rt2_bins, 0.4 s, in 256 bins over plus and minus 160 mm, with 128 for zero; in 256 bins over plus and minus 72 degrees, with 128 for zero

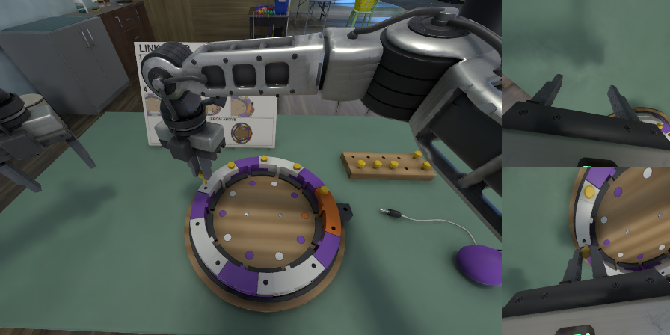R 391 119 108, 0 0 -100, -30 -95 0, 17. L 360 391 130, 0 0 -100, 69 -72 0, 83. Base. Head 2 47. Camera 119 3 417, 68 2 -73, 3 -100 0

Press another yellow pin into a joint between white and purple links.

0 128 130 121 128 128 128 254 128 128 128 128 128 128 63 128 128 128 128 128
